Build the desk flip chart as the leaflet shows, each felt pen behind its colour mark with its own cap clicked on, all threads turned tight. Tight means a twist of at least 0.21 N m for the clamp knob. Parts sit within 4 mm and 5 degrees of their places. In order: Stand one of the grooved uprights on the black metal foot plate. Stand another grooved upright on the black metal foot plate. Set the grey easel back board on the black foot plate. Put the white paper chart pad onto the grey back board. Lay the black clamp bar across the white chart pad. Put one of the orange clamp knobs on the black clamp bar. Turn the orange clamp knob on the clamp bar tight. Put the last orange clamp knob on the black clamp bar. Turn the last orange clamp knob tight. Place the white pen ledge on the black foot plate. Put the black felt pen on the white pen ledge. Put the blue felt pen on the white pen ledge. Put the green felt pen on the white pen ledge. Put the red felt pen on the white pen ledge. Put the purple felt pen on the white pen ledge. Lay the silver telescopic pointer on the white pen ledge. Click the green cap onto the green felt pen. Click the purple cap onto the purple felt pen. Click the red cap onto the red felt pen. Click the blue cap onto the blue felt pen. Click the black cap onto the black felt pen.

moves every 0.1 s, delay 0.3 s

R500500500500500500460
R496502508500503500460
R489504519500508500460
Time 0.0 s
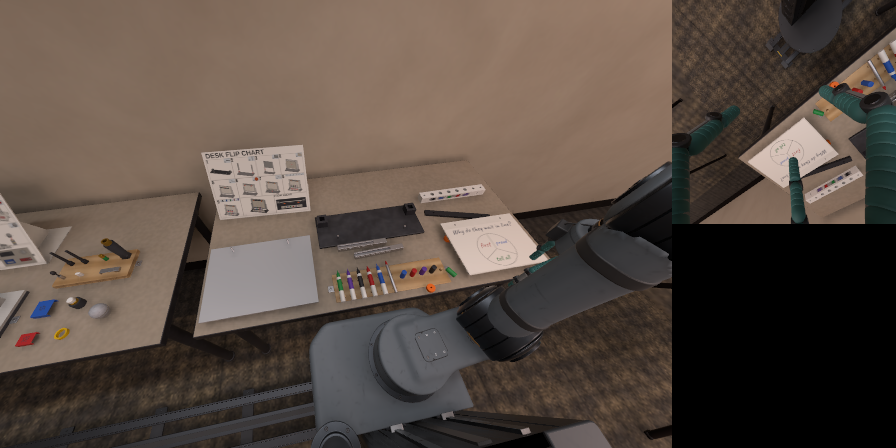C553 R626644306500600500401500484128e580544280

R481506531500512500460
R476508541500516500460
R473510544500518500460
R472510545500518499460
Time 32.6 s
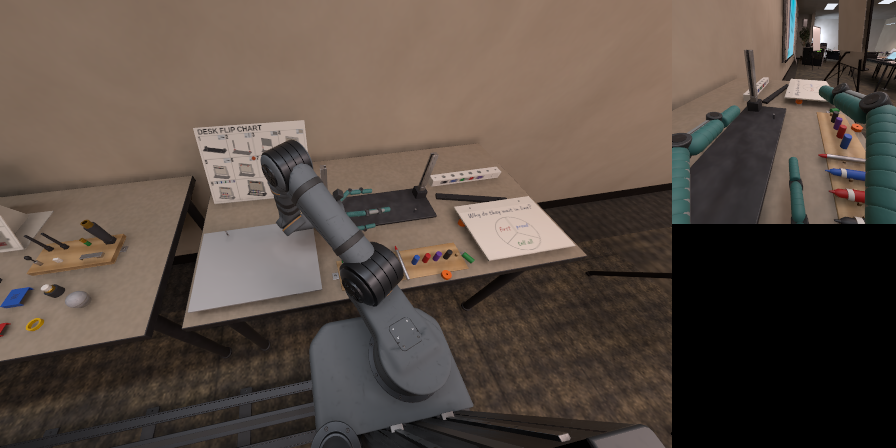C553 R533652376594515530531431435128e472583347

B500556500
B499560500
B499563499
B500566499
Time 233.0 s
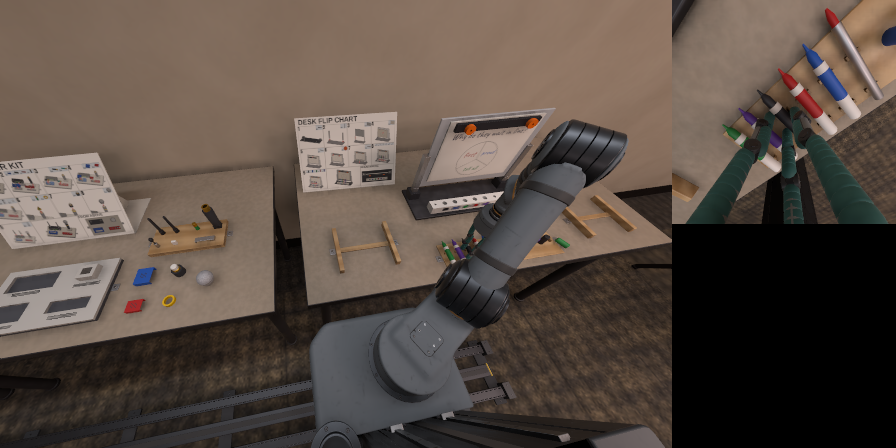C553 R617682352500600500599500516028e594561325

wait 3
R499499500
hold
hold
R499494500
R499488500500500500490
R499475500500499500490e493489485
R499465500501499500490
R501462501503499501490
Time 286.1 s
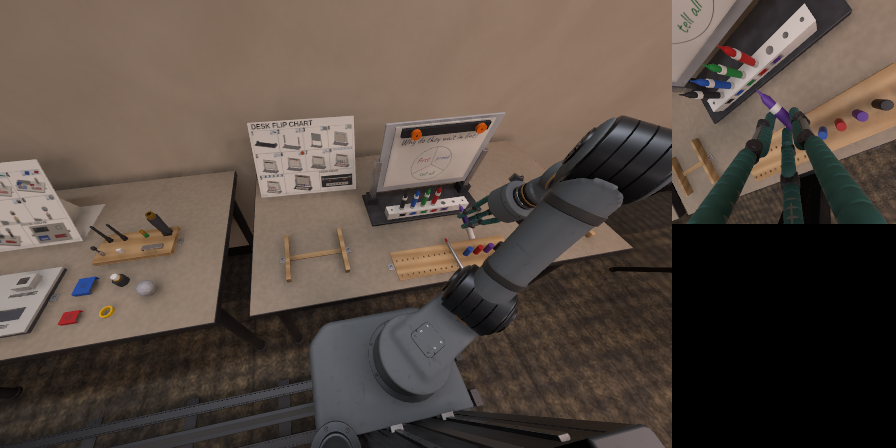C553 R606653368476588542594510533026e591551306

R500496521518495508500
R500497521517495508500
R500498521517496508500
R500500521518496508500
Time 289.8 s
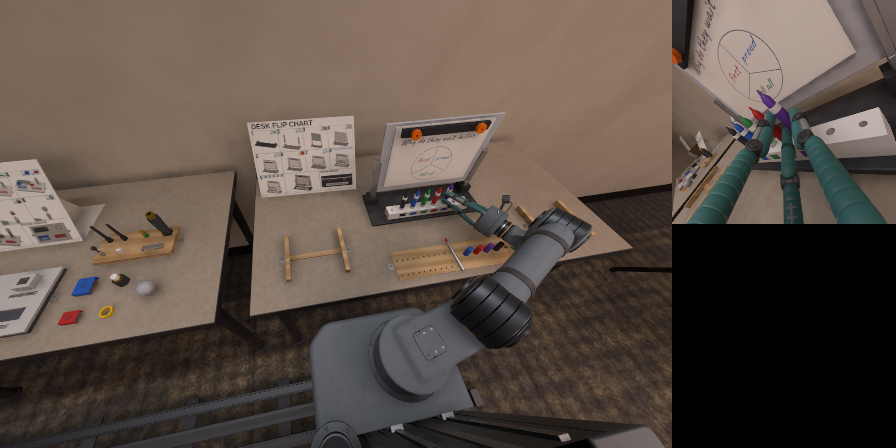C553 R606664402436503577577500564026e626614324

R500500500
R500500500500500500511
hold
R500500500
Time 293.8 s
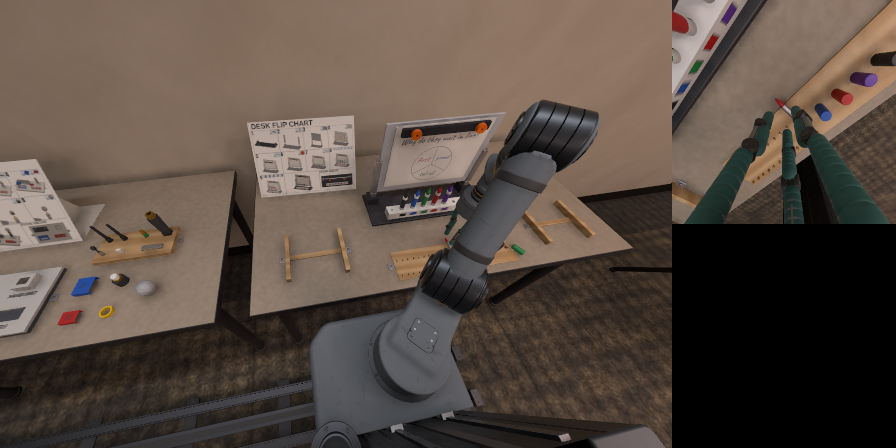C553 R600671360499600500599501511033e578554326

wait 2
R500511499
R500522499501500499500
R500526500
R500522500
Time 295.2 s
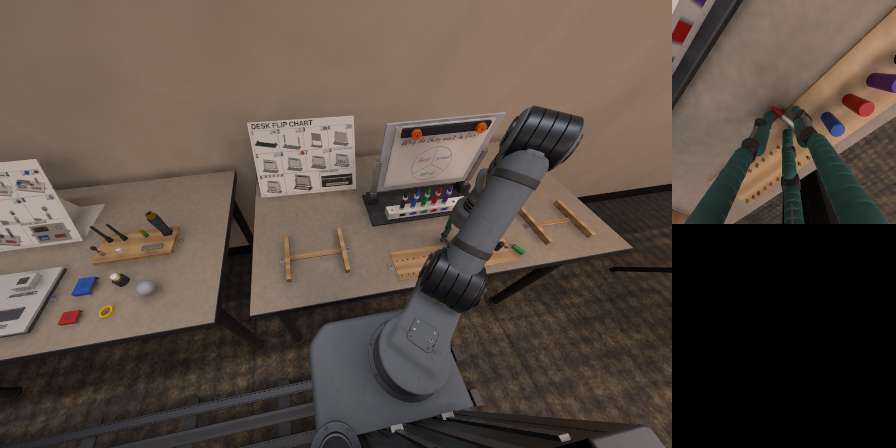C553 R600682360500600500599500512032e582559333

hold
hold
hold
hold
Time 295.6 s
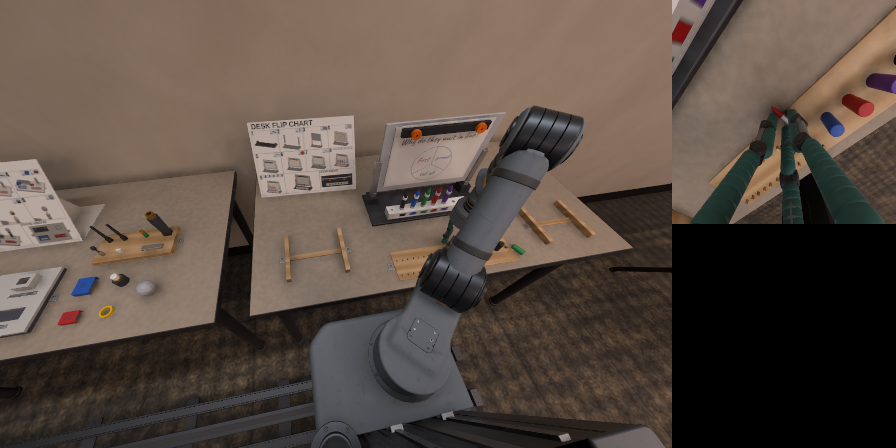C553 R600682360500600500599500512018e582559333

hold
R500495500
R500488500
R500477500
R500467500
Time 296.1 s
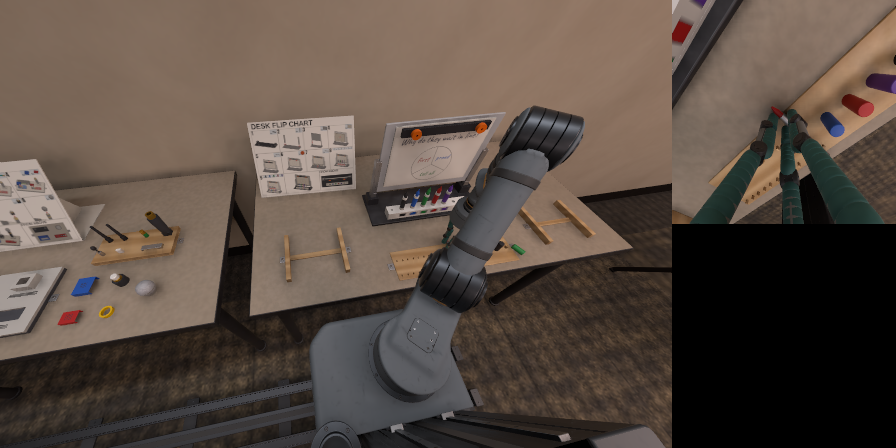C553 R600682360500600500599500512018e582559332

R501462502502500501500
R502464505504500502500
R503471510509499504500
R505478515514498505500e508493476
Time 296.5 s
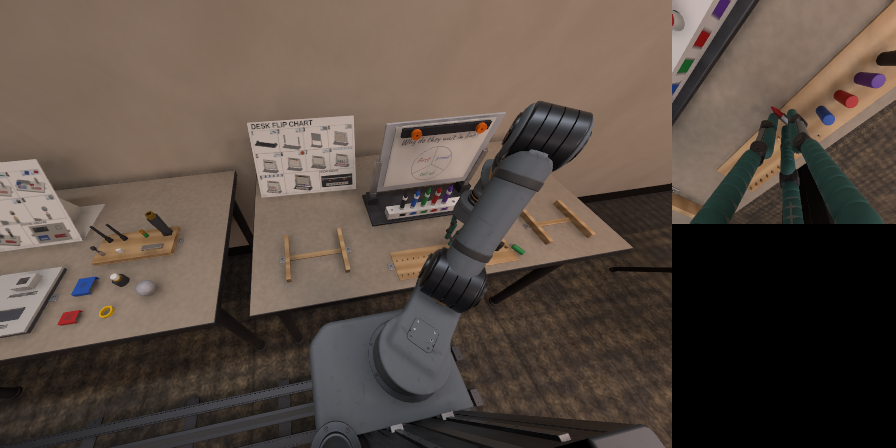C553 R600670360500600501599500512018e577553324

R507480518516497506500e513495476
R507480519518497506500
R507480520519497506500
R507480520519498506500
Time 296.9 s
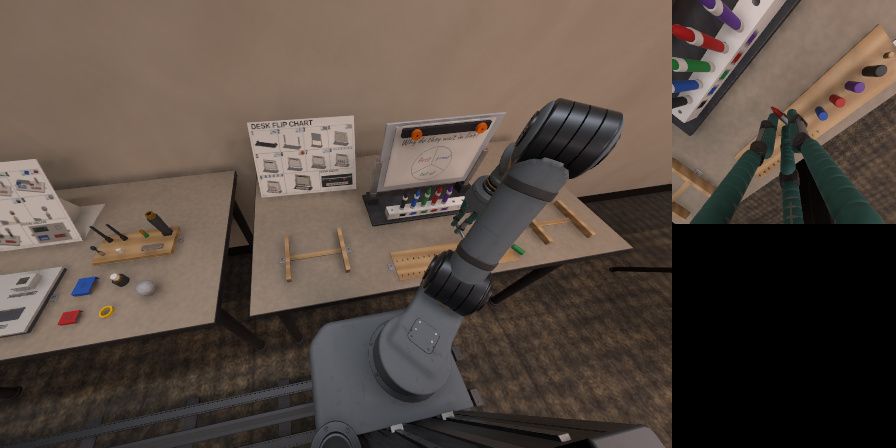C553 R602658365494599516599503514018e579549314

R508481519519498506500
R508483519520497506500
R507485520520497507500
R508488519519498506500
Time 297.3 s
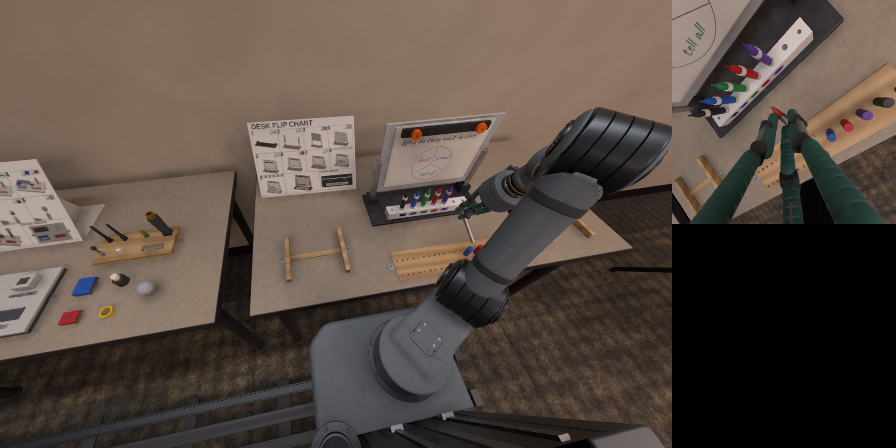C553 R604649373485590542598507519018e584549307

R508491519519498506500
R507493519519498506500
R508495519519498506500
R508497519519498506500
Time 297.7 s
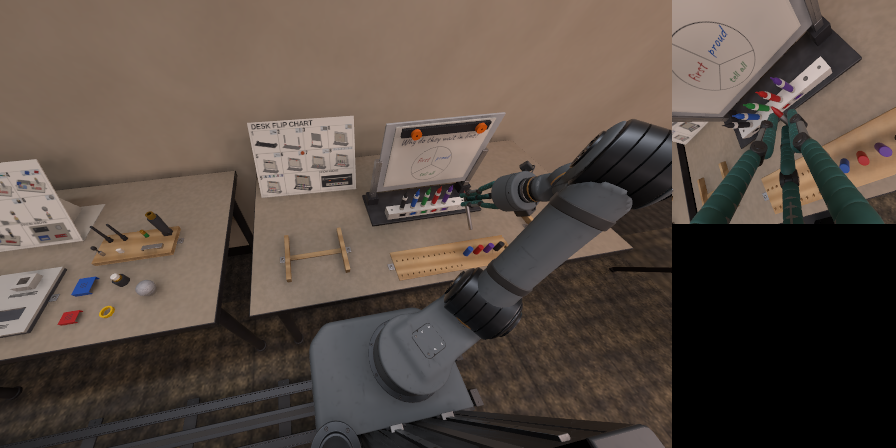C553 R607643382475573564596510526018e594552305

R508500518519498506500
R508503518519498506500
R508504518519498506500
R508505517519498506500
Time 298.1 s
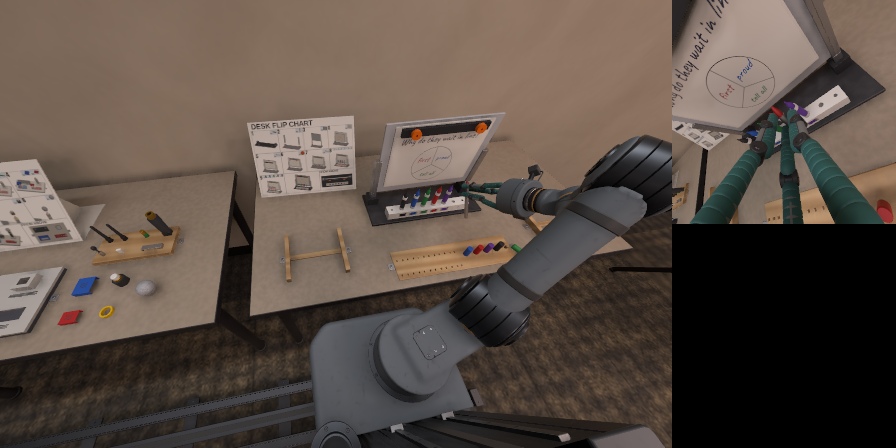C553 R610641390467550580594510533018e607561308

R507506517519498506500
R507506517518498506500
R507505514515499505500
R505504511512500504500
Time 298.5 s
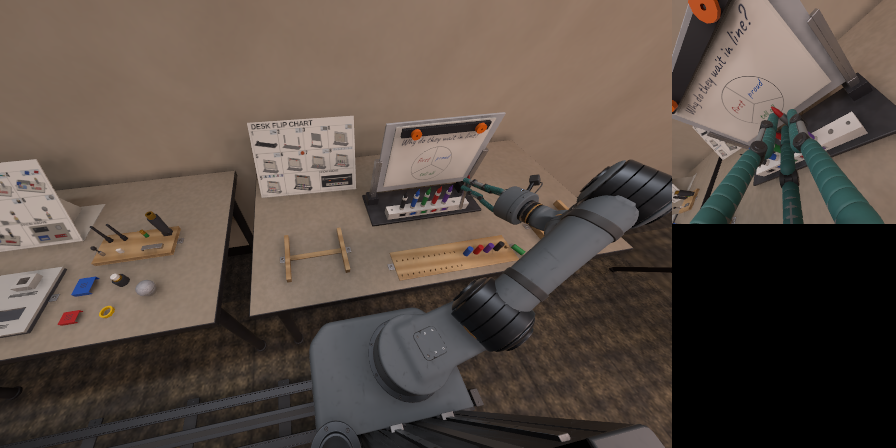C553 R613642397461526588592508538018e617573313

R502502506507500502500
hold
hold
hold
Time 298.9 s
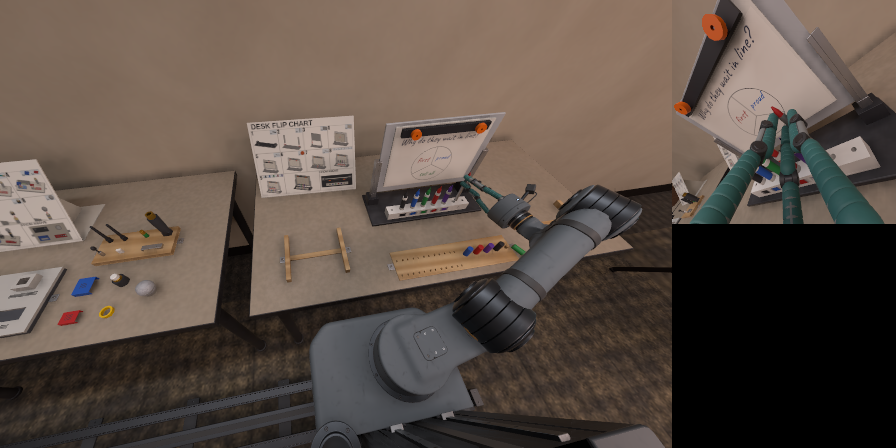C553 R616644404457501590590505543018e625594319

hold
hold
hold
R500503500
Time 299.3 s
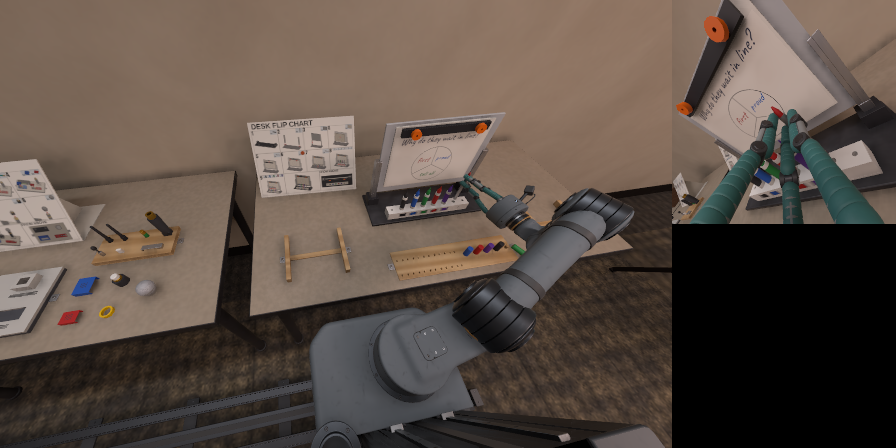C553 R616644404457500590590505543018e625593319

R500506500
R500508500
R500507500
R500506500
R500505500
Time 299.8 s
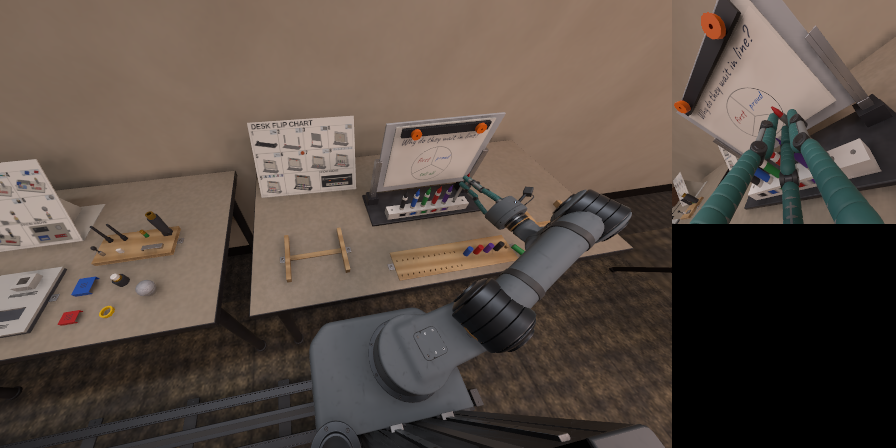C553 R616647404457500590590505543018e625595319

R501505500
R500504500
R500502500
hold
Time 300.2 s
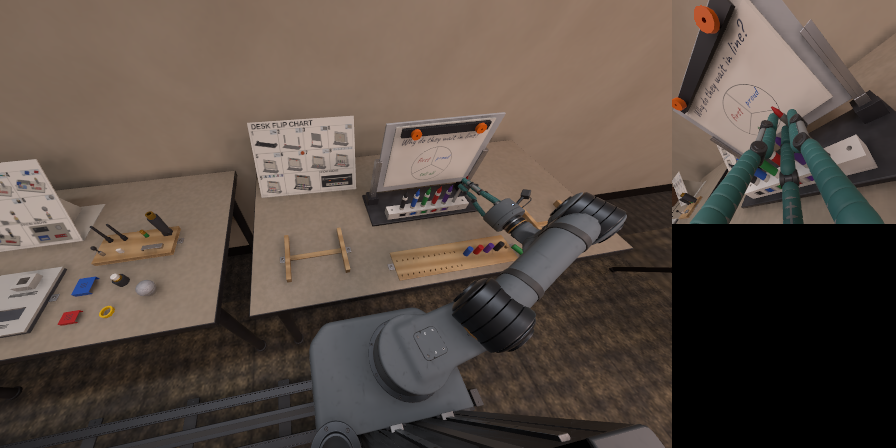C553 R616649404457500590590505543018e626597320

hold
R500506500
R500511500
R500513500
R500512500
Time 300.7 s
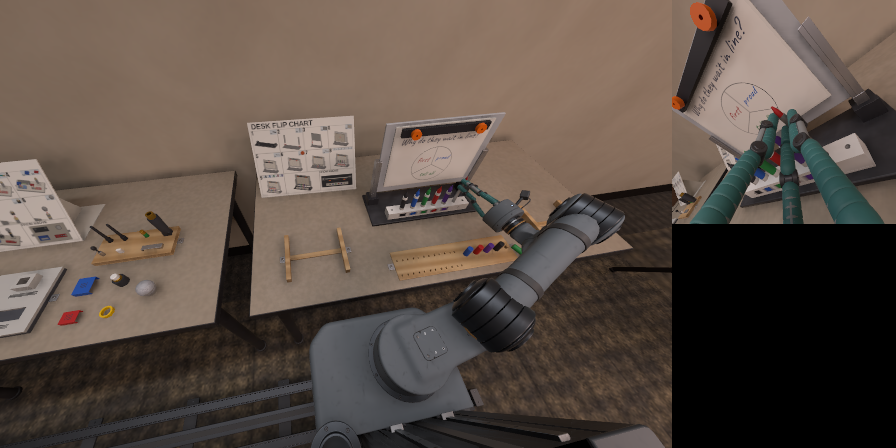C553 R616650404457500590590505543018e626599320

R500507500
hold
hold
R500500500500500500510
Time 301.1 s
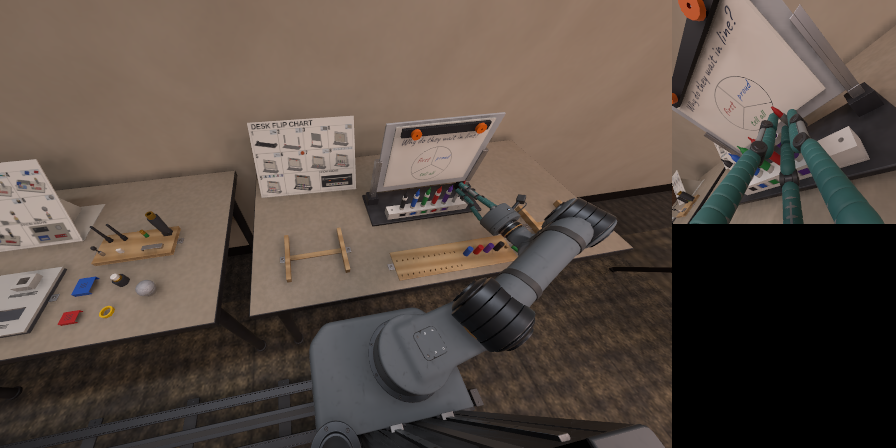C553 R616655404457500590590505543018e627603321

hold
hold
hold
hold
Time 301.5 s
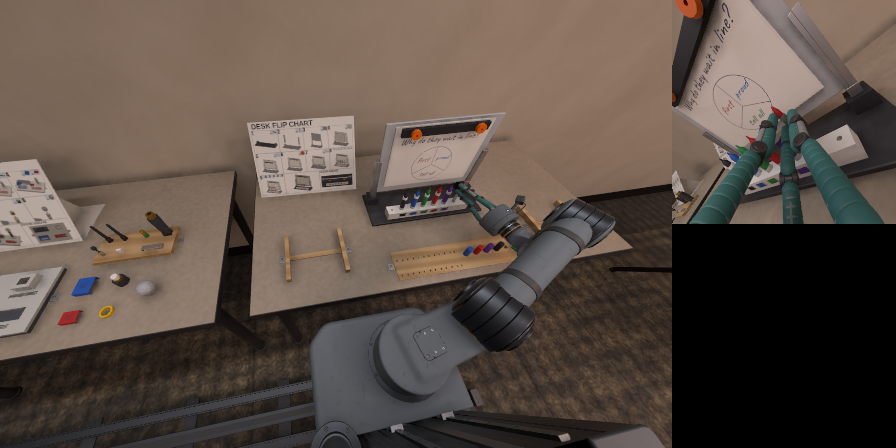C553 R616655404457500590590505543018e627603321

hold
hold
hold
R505486490
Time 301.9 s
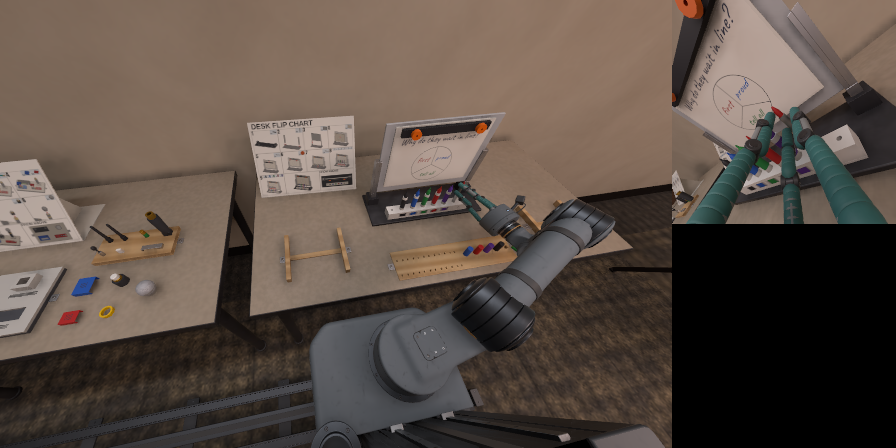C553 R616655404457500590590505543028e627603321

R510473479500500500506
R512472476
R510479480498500500500
R509490486495500499500
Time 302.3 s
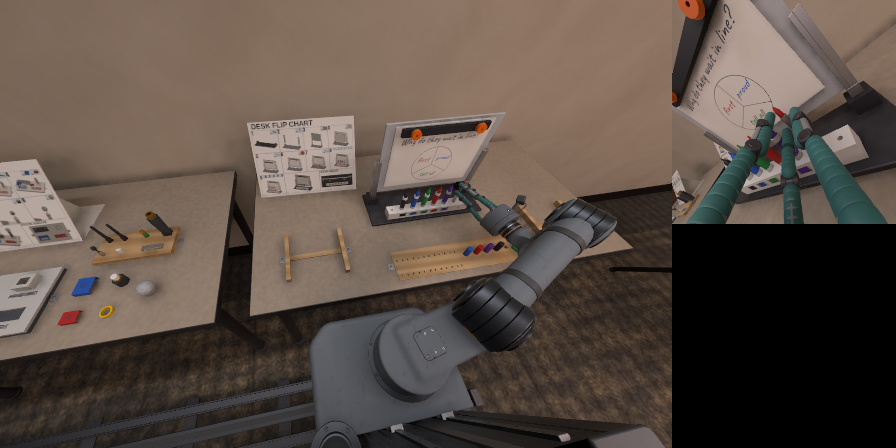C553 R618651401458500591590505542028e628597316

R509499489493500497500
R513506488489501496500
R515511487485502495500
R516512486483502494500
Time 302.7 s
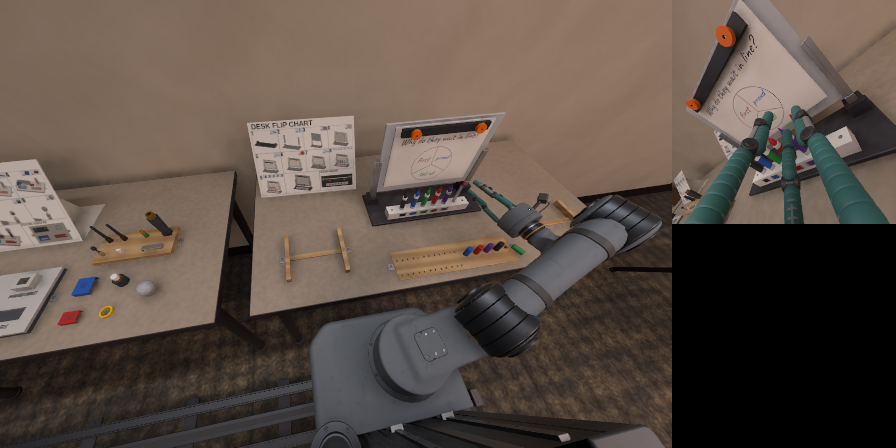C553 R622644393458506591591506541034e628588310

R516512486482502494500
R517511486482502494500
R516512485482502494500
R516512485482502494500
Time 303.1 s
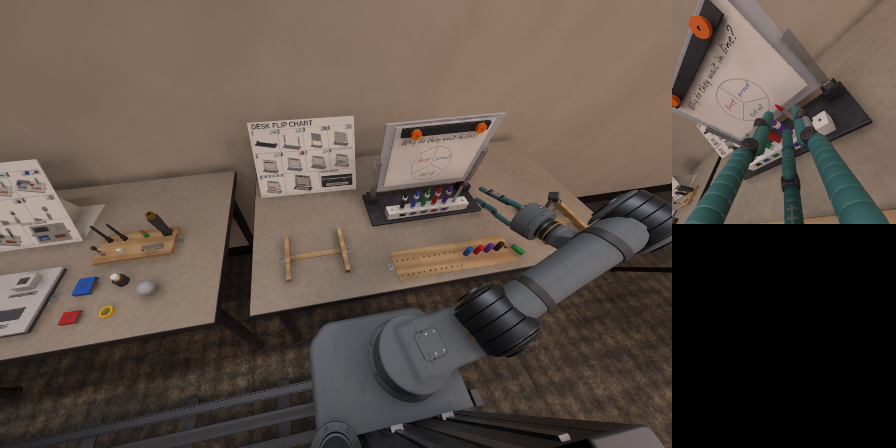C553 R629649387462529588592508537034e626579305

R517511485482502494500e491487496
R517511485482502494500
R517511484483503494500
R516512485483502494500
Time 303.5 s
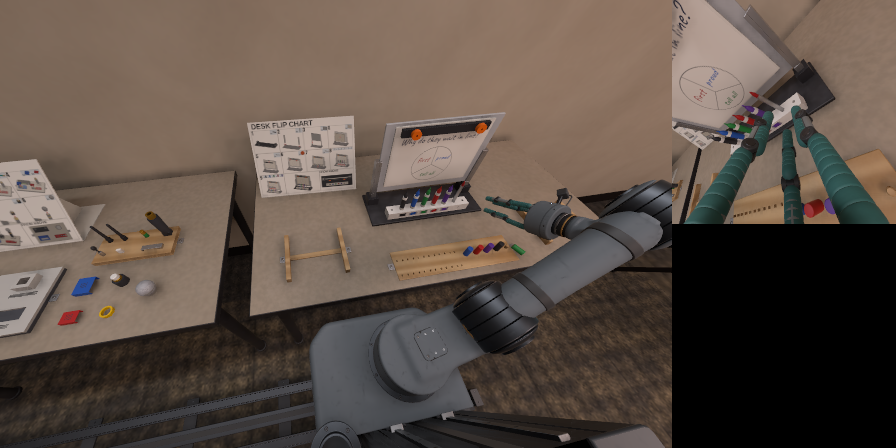C553 R635653381467552579594510533034e622574304

R516511486482502494500
R517511485482502494500
R516511485482502494500
R516511484482502494500
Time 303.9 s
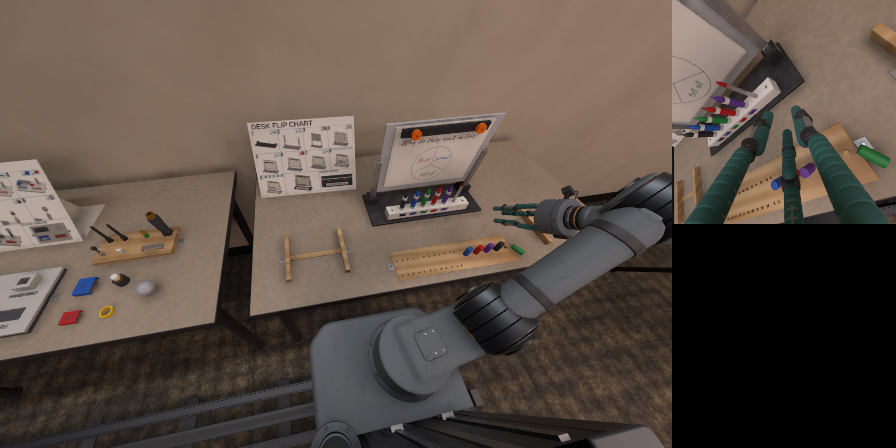C553 R642658374475573564596509527034e619570304

R515511484482502494500
R516511484482502494500
R516511484482502494500
R516511484482503494500
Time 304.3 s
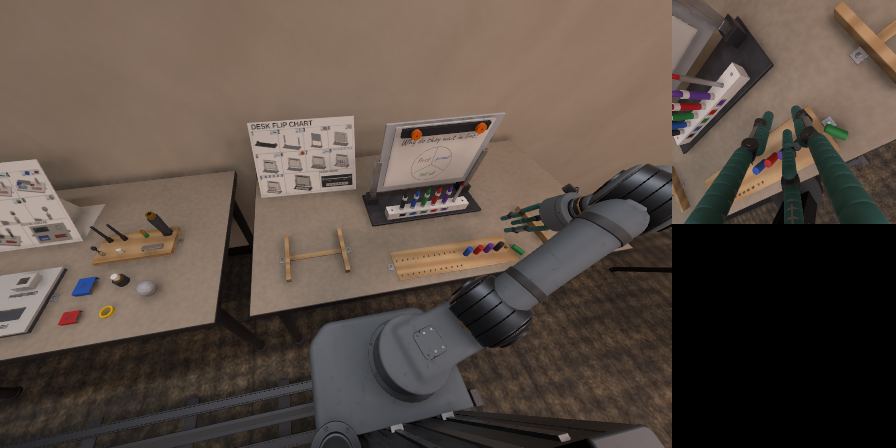C553 R650663367484589542597507522034e617570309

R515511484483503494500
R513509486485502495500
R509507489488501496500
R504505494492500498500
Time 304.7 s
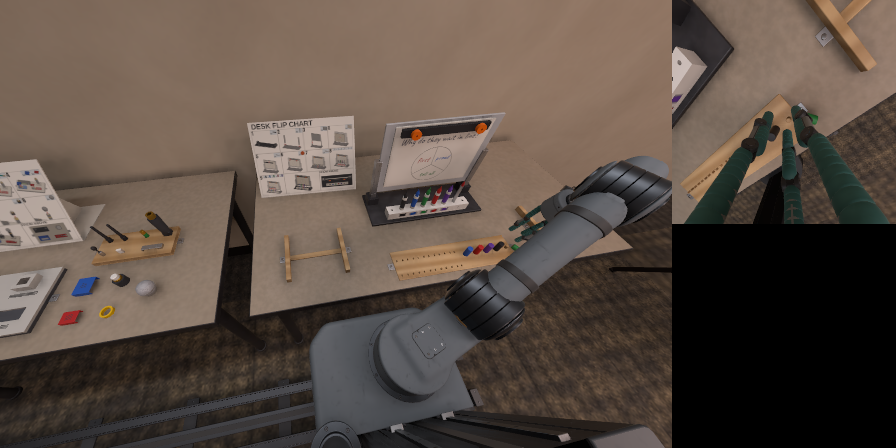C553 R658668359495599515599503516034e617576318

R501502498497500499500
hold
hold
hold
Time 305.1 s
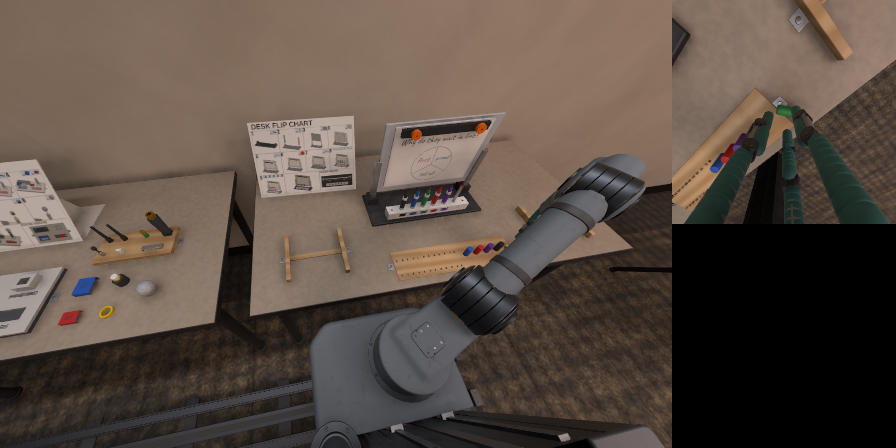C553 R662670355499600500599501514034e617580322

hold
hold
hold
R499512500500497500500
R498523501500494501500
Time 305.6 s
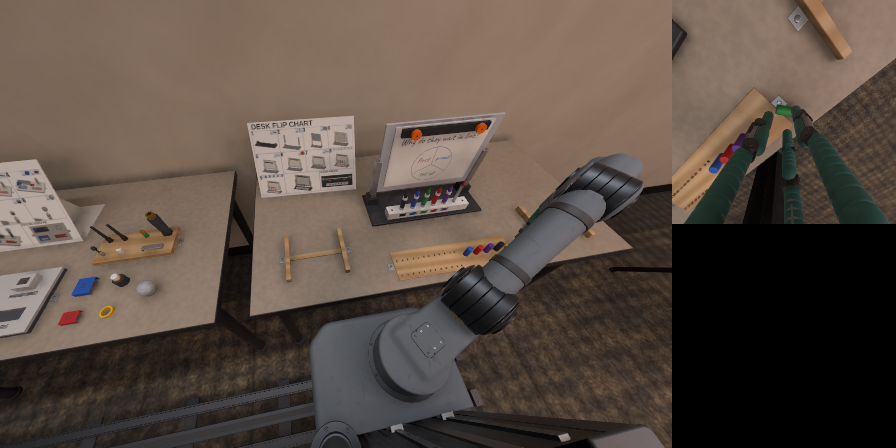C553 R662670355500600500599500514034e617580322

R498526501
R500523501
R500514500
R500505500
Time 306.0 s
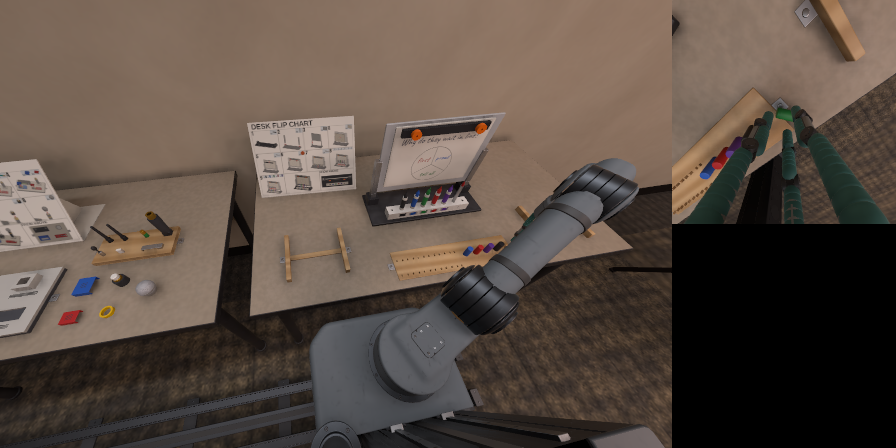C553 R661677355499600500598501519034e618582322

hold
hold
hold
R500500500500499500466
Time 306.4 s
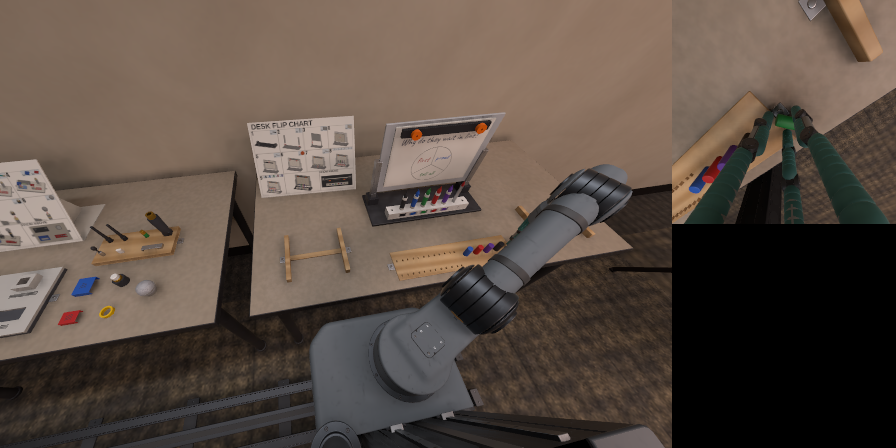C553 R661682356499600500598501519034e619585324

hold
hold
hold
hold
hold
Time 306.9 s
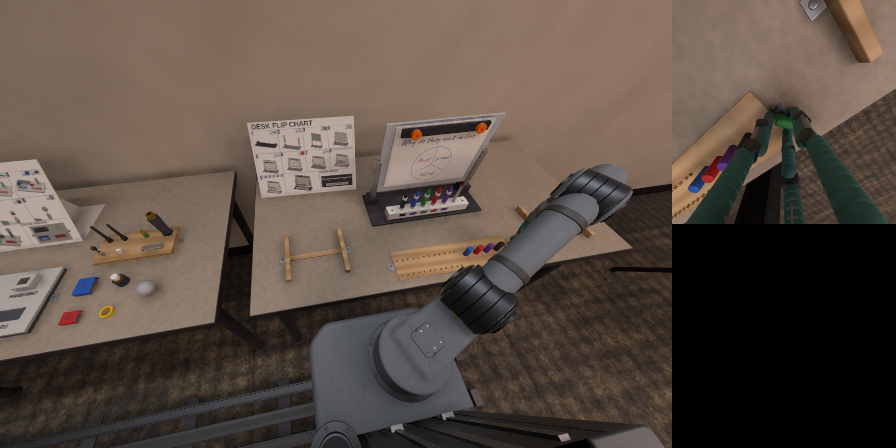C553 R661682356499600500598501520024e619585324

hold
hold
R500485500
R500470500
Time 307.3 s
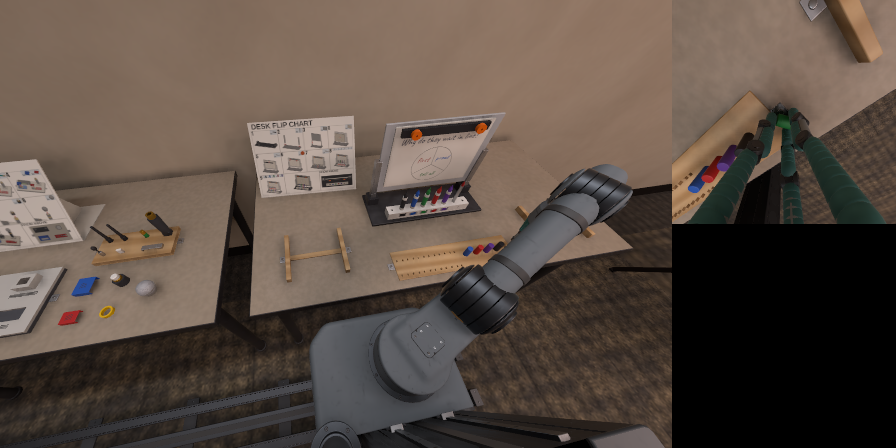C553 R661682356499600500598501520023e619585324

R496465501502501501500
R492470504504501503500
R485478508506501505500
R478485512509502507500
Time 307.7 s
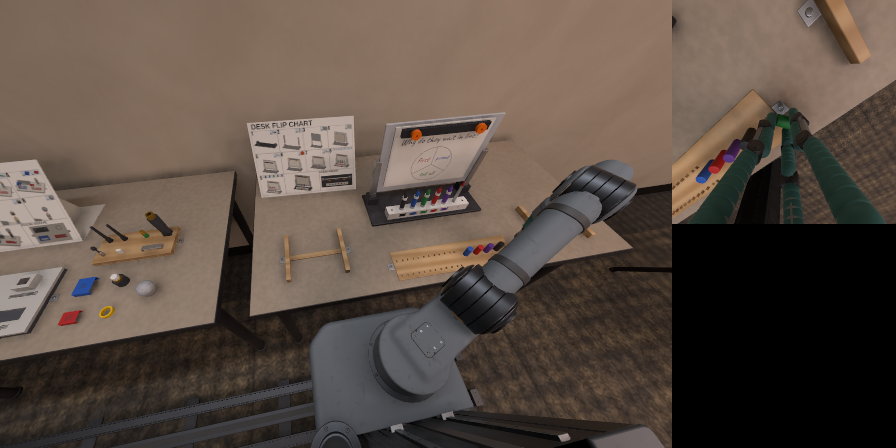C553 R661674356499600501598501520023e617579322

R472489516512503509500
R469489517514503510500e496485484
R467489518515503510500e496485482
R466488518516503511500e495486484
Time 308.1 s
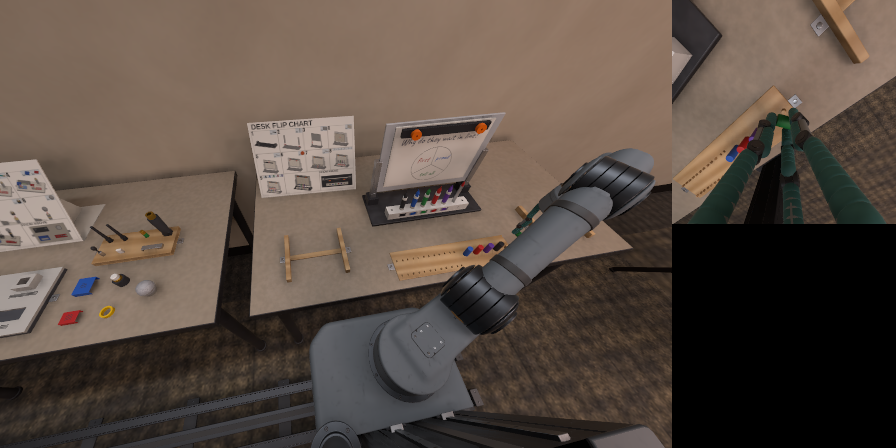C553 R653665360492599513598506518023e614573318

R466488519516503511500
R466489519516502511500
R466489519515502511500
R467488518515503511500
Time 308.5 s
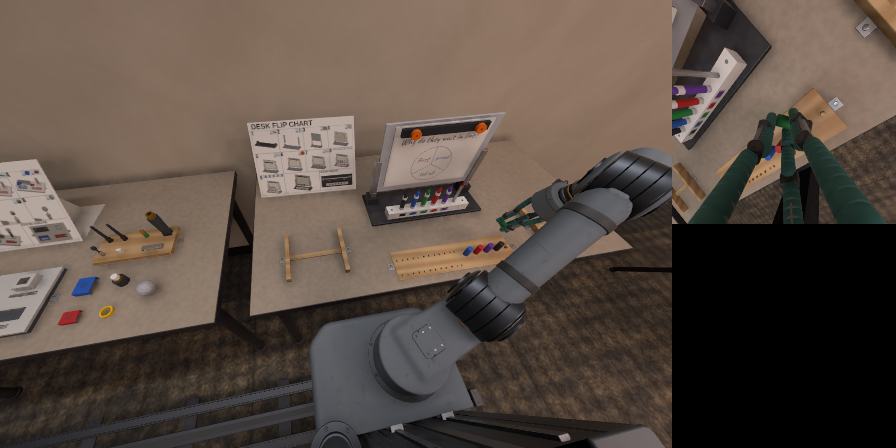C553 R639659368479591535597517516023e611566312

R467488518515503511500
R467488518516503511500
R467487518516502510500
R466487518515502510500
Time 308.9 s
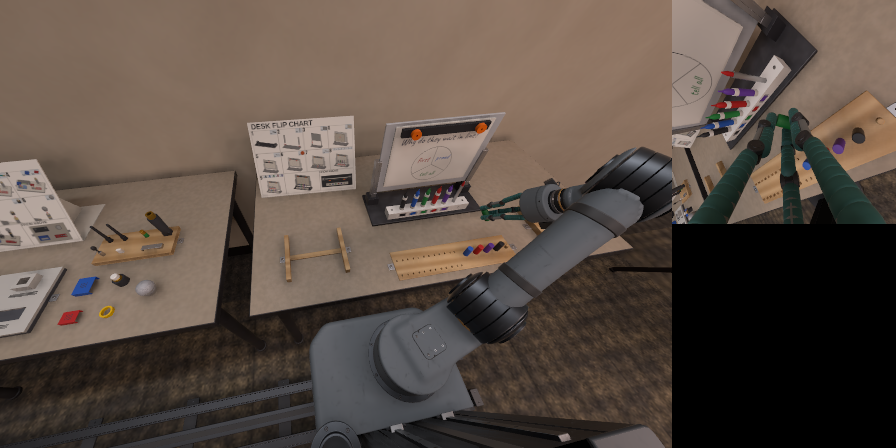C553 R624654377468577556595528517023e609563308

R466488518515503511500
R466488518515503511500
R467487518515502510500
R467487518515502510500
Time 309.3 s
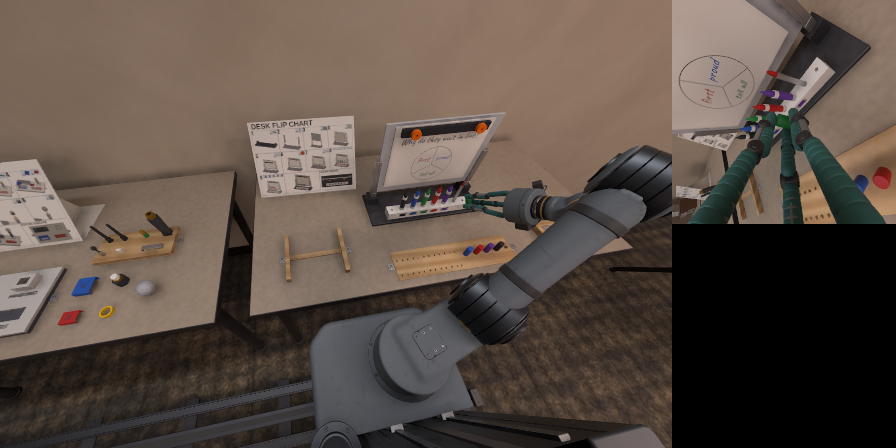C553 R612649384461559571591536520023e608562309

R468488517516503511500
R469488517515503511500
R473489514513502509500
R479492511510501506500
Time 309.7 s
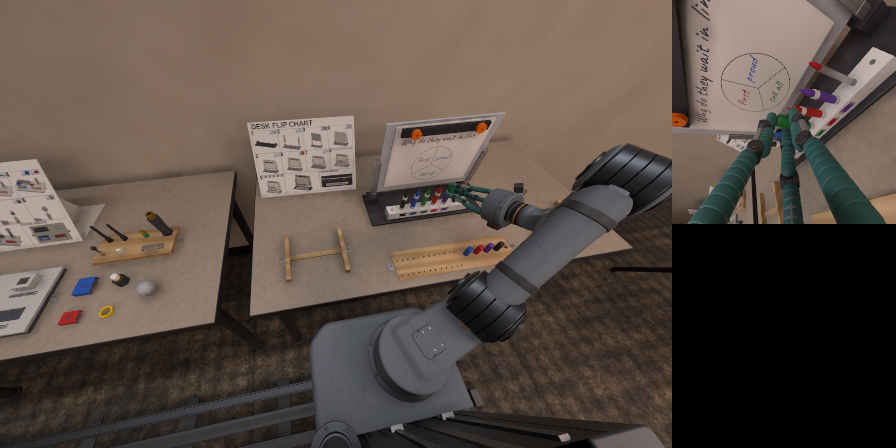C553 R595643393457531585585545526023e609567316

R489496506506500504500
R496499501
hold
hold
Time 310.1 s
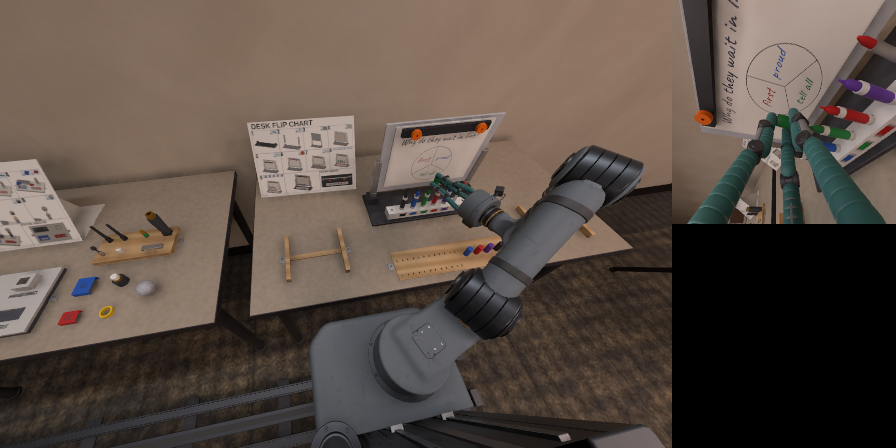C553 R586639398458512590581550531023e609572323

R500500500
hold
hold
R500509500502500500500
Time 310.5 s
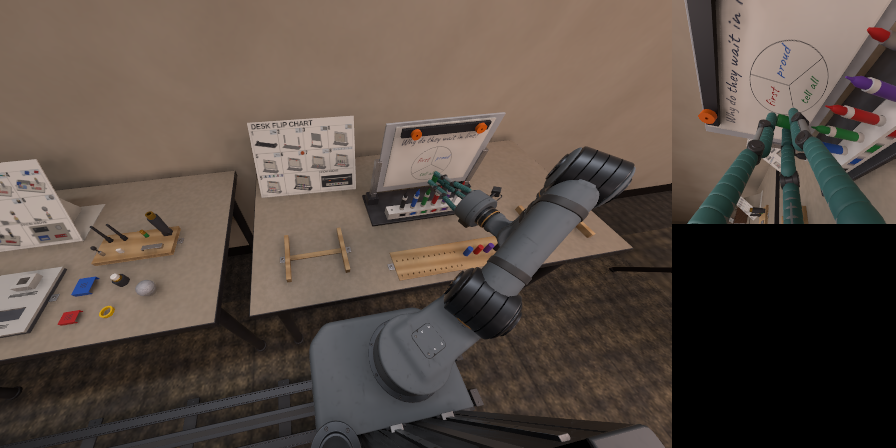C553 R585638398457510590580550532023e609573324

R500519501504500501500
R500522501
R500521500
R500517499
R500513500
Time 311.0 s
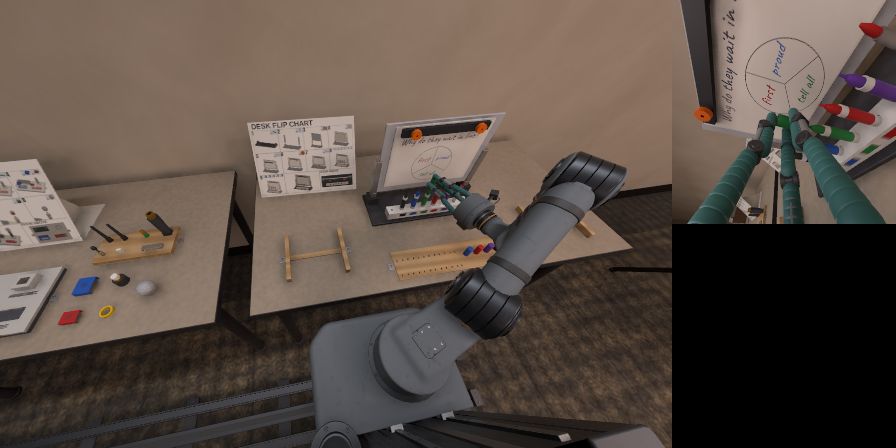C553 R585644399457506590580550534023e613582328

R500510500
R499508500
R499507499
hold
